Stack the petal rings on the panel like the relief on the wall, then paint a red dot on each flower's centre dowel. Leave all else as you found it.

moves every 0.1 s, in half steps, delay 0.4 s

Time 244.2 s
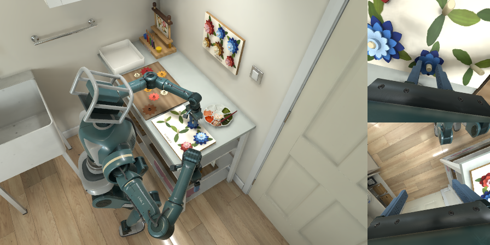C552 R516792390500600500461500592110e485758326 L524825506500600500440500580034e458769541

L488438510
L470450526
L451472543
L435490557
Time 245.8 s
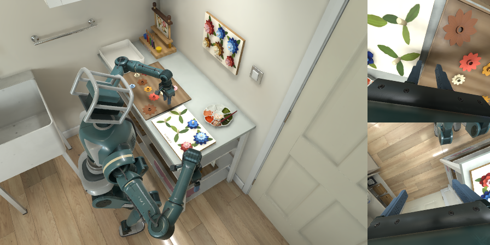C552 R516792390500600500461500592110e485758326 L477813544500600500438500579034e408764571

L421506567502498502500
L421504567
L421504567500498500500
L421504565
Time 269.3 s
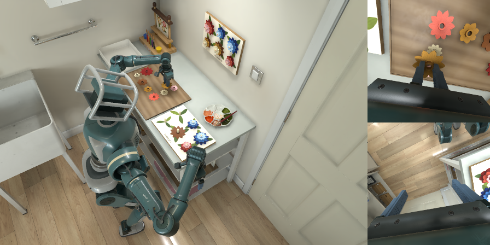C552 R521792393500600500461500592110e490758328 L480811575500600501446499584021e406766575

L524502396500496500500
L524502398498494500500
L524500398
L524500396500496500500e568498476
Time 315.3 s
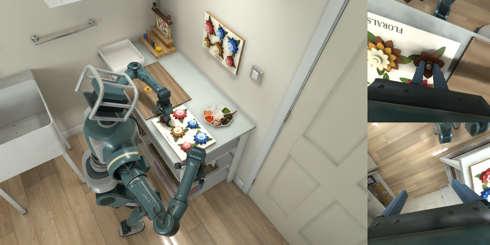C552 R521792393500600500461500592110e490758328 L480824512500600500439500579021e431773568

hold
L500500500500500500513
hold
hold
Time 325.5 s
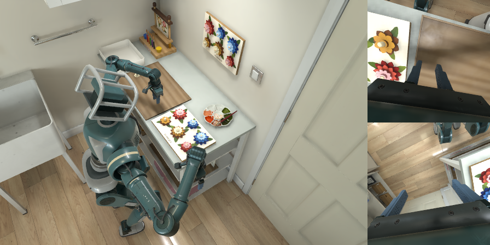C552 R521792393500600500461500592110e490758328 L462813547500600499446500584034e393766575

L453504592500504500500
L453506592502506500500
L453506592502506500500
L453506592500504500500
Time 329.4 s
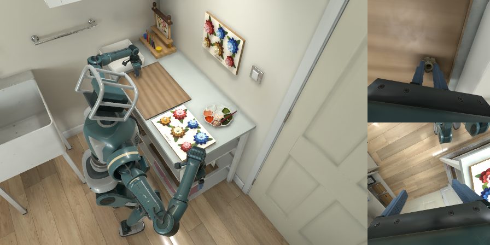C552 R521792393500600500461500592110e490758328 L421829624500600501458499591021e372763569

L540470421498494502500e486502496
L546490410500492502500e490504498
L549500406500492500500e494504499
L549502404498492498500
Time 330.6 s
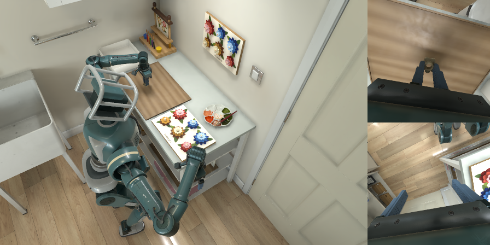C552 R521792393500600500461500592110e490758328 L445811578499600501446499584021e371762569

L549502406500492500500e580508516
L549502404498490500500
L549500406498490500500
L547502406500492500500
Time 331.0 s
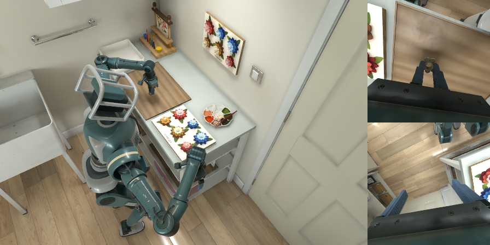C552 R521792393500600500461500592110e490758328 L458811554499600501440499580021e387765574

L544502410500492500500
L541500417498492500500
L531500440498494498500
L520500463500496498500
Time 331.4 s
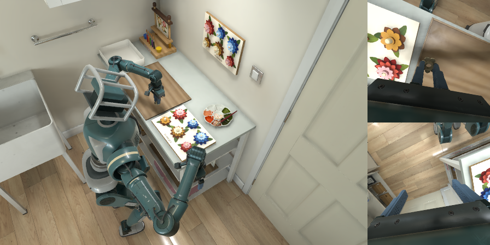C552 R521792393500600500461500592110e490758328 L469812533499600501435499576021e408767575

L509500483
hold
hold
hold
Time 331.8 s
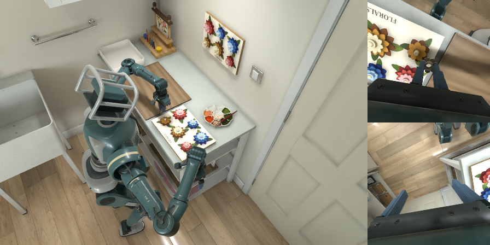C552 R521792393500600500461500592110e490758328 L476812519500600500432499573021e424769571

L505502491
L511506479498498500500
L514512472
L516520472500498500500e528504490
L511526479500498500500
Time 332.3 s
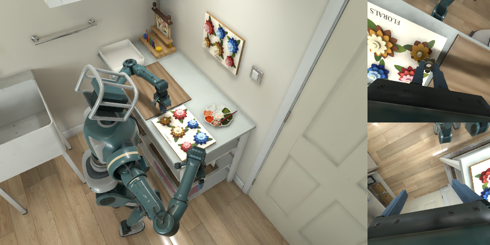C552 R521792393500600500461500592110e490758328 L477812518500600500431500573021e426769571

L503526490
L500526498
L500522500
L500518500
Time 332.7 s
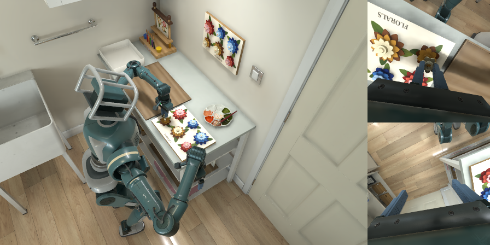C552 R521792393500600500461500592110e490758328 L480816512500600500430500572021e432770568

L500516500
L500510500
hold
hold
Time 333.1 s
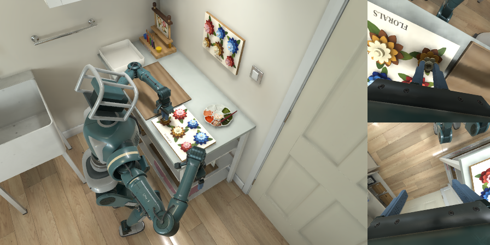C552 R521792393500600500461500592110e490758328 L480821512500600500430500571021e432773568

L500502500500500500513
hold
hold
hold
L498494502
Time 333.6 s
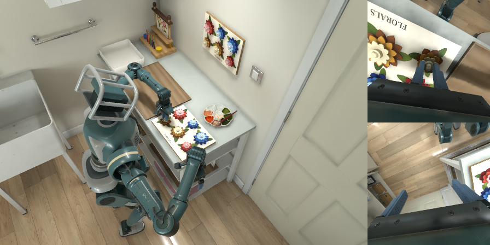C552 R521792393500600500461500592110e490758328 L480822512500600500430500571021e431773568

L498482502
L505464505
L516448513
L532452527500498500488
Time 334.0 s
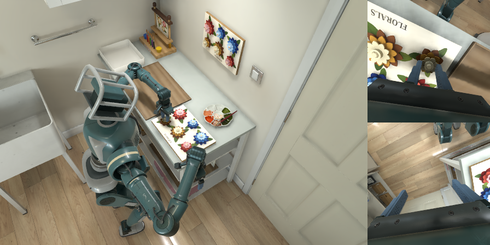C552 R521792393500600500461500592110e490758328 L480822512500600500430500571034e431773568

L552472542500496500500
L568488557500494502500
L577496564500494500500
L579500567500496498500e526490488
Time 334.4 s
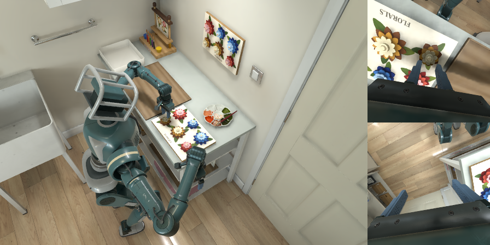C552 R521792393500600500461500592110e490758328 L484812515500600500430501571031e432769568

L579500567502496498500
L581498567502494498500
L581500567502494500500
L579500567500494500500
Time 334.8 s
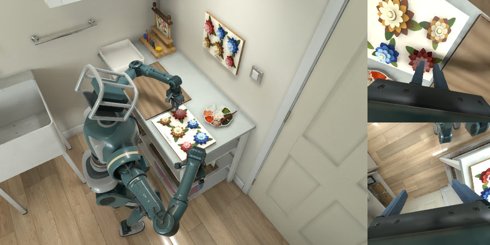C552 R521792393500600500461500592110e490758328 L499811529500600499427500568022e436768567

L579500567500494498500
L579500565502496498500
L575500562502496498500
L561500550502496498500
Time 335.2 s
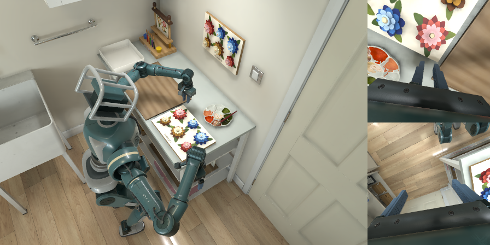C552 R521792393500600500461500592110e490759328 L517810544499600499424500565022e446767561

L541500535
L523500520502498498500
hold
L504500503
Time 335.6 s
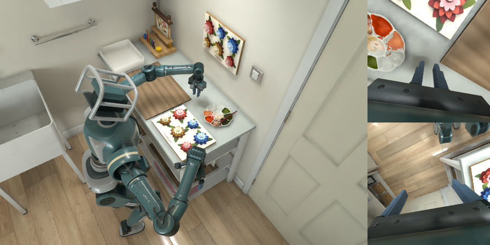C552 R521792393500600500461500592110e490759328 L532810557499600499422500562022e459764550

hold
hold
B501498497
B502492489
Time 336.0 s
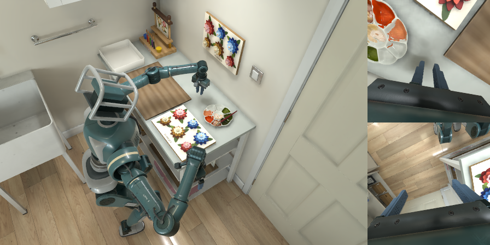C552 R521792393500600500461500592110e490759328 L535810559500600500421500562022e462763546

B504484478
B506477469
B507472462
B507469459
B507470461
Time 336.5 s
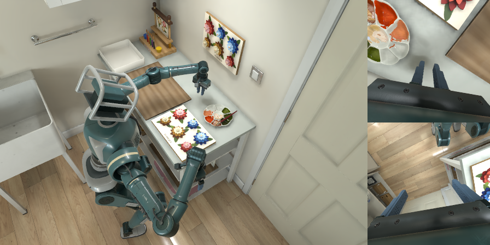C552 R521792389500600500463500593110e488759323 L539810555500600499423500563022e468763542

B507474466
L500500502 B505481473
B503489484
hold
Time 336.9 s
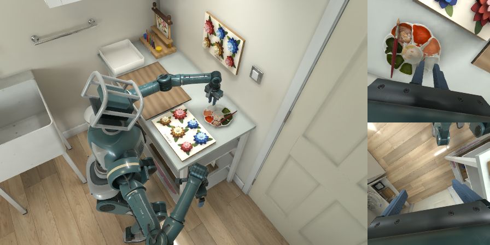C552 R522792366500600500474500597110e481759304 L559810528500600500431500572022e487763523

hold
hold
hold
hold
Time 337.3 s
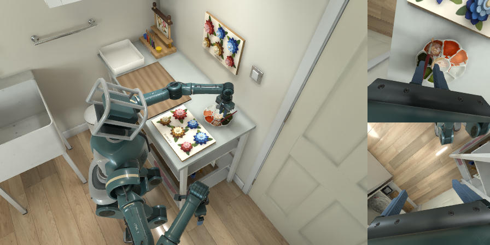C552 R521792352500600500481500598110e477759295 L569810511499600500436500577022e495763514

hold
L502510502
L505522505
L509542505500502500500
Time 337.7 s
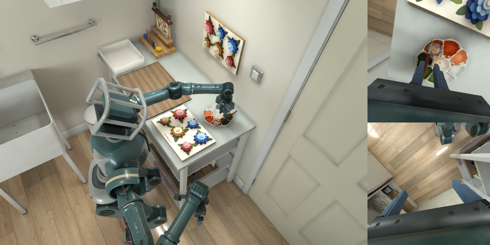C552 R521792353500600500481500598110e478759296 L569810512500600500435500576022e495763514

L511556508
L509556507
L507548505
L504538503500502498500
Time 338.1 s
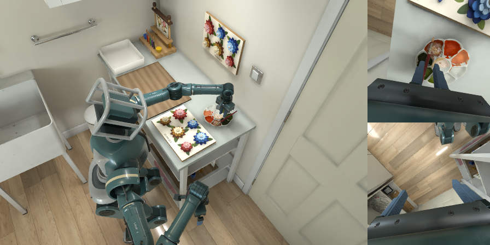C552 R521792353500600500481500598110e478759296 L570813513500600500436500577022e496766513

L502526500
L502514500
L500504500
hold
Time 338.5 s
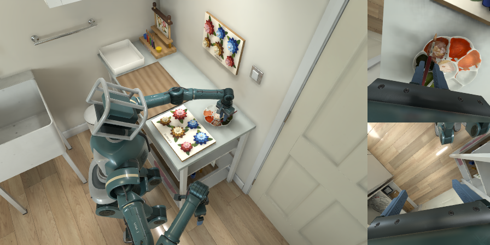C552 R521792353500600500481500598110e478759296 L572825514500600500436500577022e497770509

hold
hold
L500502500
L500506500
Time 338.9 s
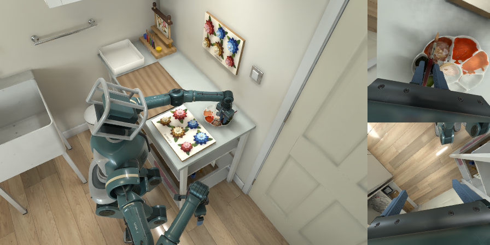C552 R521792353500600500481500598110e478759296 L572828514500600500437500578022e497771509

L500510500
L500510500
L500510500
L500500500
hold
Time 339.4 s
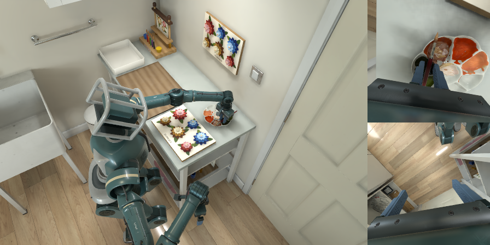C552 R521792353500600500481500598110e478759296 L572829515500600500437500577022e497772509

hold
hold
hold
hold
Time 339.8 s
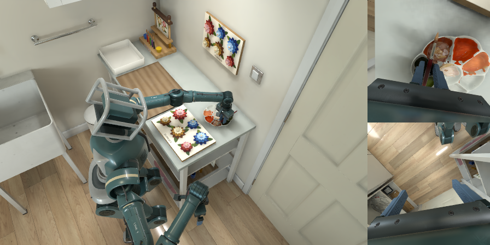C552 R521792353500600500481500598110e478759296 L572829515500600500437500578022e497772509

hold
L500500500500500500478
hold
hold
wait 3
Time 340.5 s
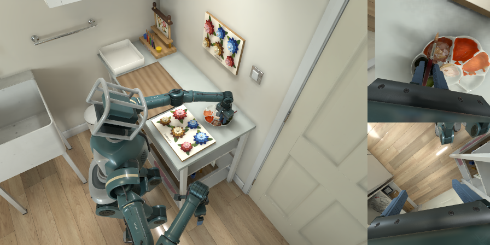C552 R521792353500600500481500598110e478759296 L572829515500600500437500577018e497772509

L500486500
L500470500
L500454502500502498500
L500448502501504494500
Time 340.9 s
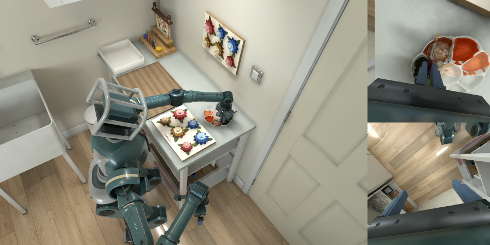C552 R521792353500600500481500598110e478759296 L572829515500600500437500577009e497772509

L498460502502510490500
L493478503502518484500
L493488503503522480500
L491492505503524478500
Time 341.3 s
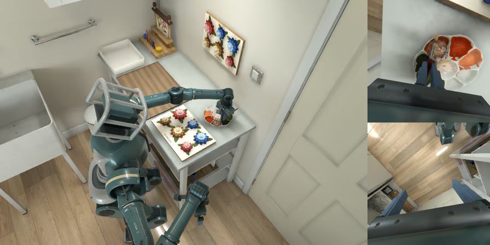C552 R521792353500600500481500598110e478759296 L572820515502600500438501578009e496769513

L491492503504526476500
L491492503504526474500
L492494501504524476500
L494494501504524476500e455504542
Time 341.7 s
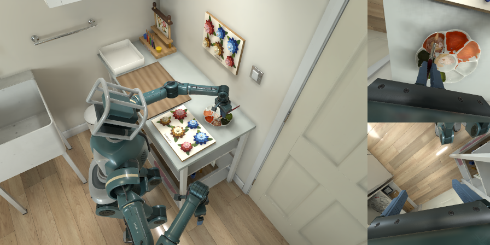C552 R521792353500600500481500598110e478759296 L570816516517599502452507587009e488770526

L493492503504526476500
L491492503504526476500
L492492501504526476500
L492490501504526474500
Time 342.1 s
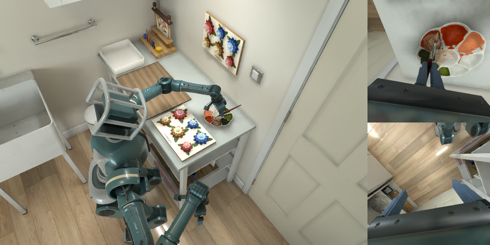C552 R521792353500600500481500598110e478758296 L569815516536593500471510595009e478772536

L490490500504524476500
L490490500504524476500
L492490501504526476500
L492490501504526474500
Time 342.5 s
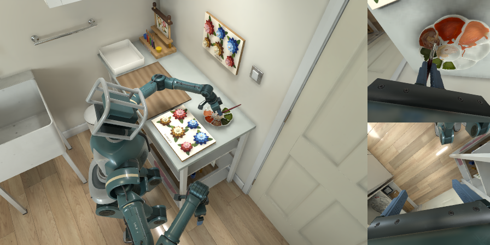C552 R521792353500600500481500598110e478758296 L567813516552585495493510599009e468774544

L490490500504524474500
L490492500503522478500
L492498499503520482500
L494506499502514486500
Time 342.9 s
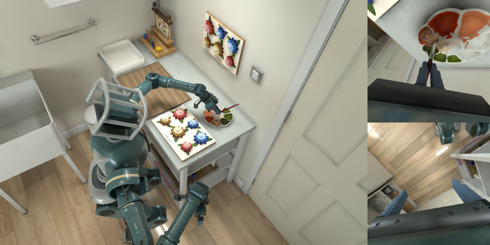C552 R521792353500600500481500598110e478758296 L565810517565574486514506599009e459776549

L496516499501508492500
L498522500
L500518500
hold
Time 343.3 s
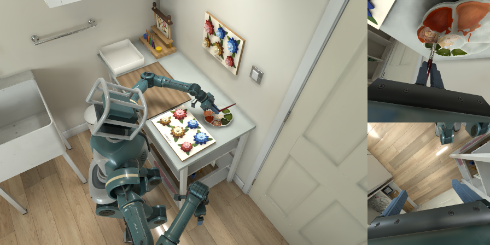C552 R521792353500600500481500598110e478758296 L563810517573565478529500596009e452777551

hold
hold
L500504498
L499508496
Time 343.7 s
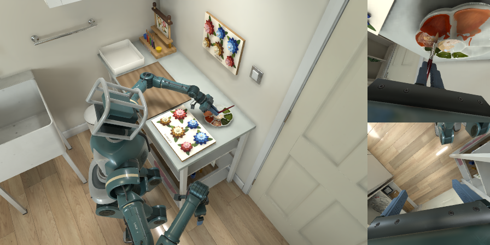C552 R521792353500600500481500598110e478758296 L563813517573564477530500595009e451778551

L499510496
L498508498
L498508498
L499510496
L499510496
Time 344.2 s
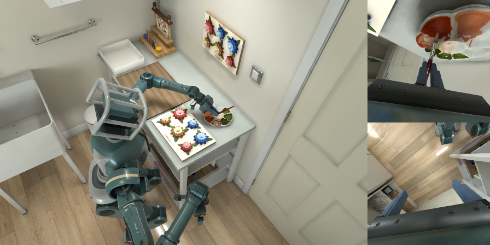C552 R521792353500600500481500598110e478758296 L563815516573564477530500595009e451779551

L501508496
L500506498
L500506500
L500506500
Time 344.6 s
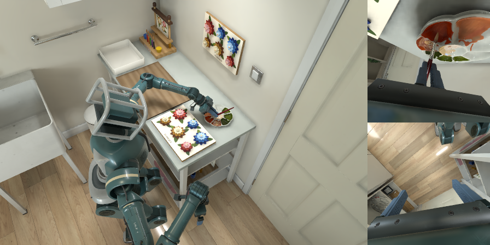C552 R521792353500600500481500598110e478758296 L562817515573564477530500595009e451779551

L500506500
L500506500
L500506500
L500506500
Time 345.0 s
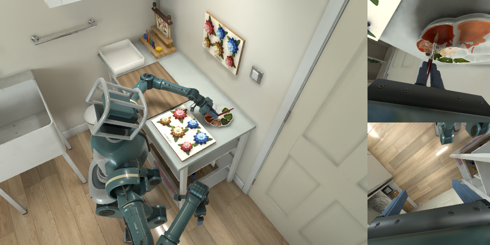C552 R521792353500600500481500598110e478758296 L562818515573564477530500595009e451780551

L500506500
L500500500
hold
hold
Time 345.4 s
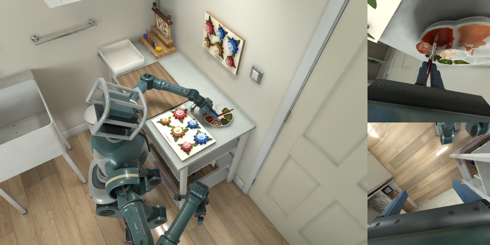C552 R521792353500600500481500598110e478758296 L562819515573564477530500595009e451780551

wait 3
L501500506
L502500510
L504500513
L504500511
L503500509
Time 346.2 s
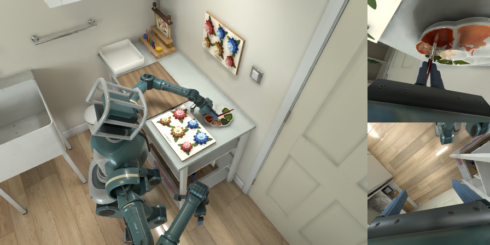C552 R521792353500600500481500598110e478758296 L562819515573564477530500595009e451780551

L501500504
L498500498
L498500490
L496502487
